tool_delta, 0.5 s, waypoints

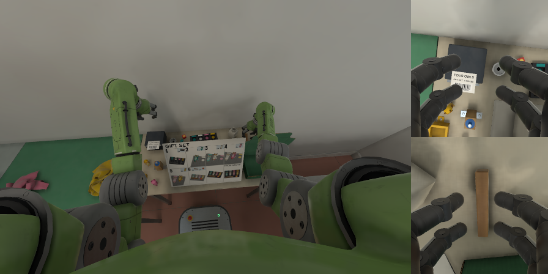R 295 799 513, -11 99 1, 98 11 -14, 30, tips 18 -23 147, 18 23 147, -18 23 147, -18 -22 147. L -297 531 466, -8 91 42, 98 0 18, 38, tips 18 27 147, 18 -27 147, -18 -27 147, -18 27 147. Base. Head -5 58. Camera 1657, 0 85 53, 100 0 0

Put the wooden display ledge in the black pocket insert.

R500504538500500499499t500501500i500500500m500500500r500499501 L500500500500500500501t500500499i500500500m500500500r500500500 B500500500
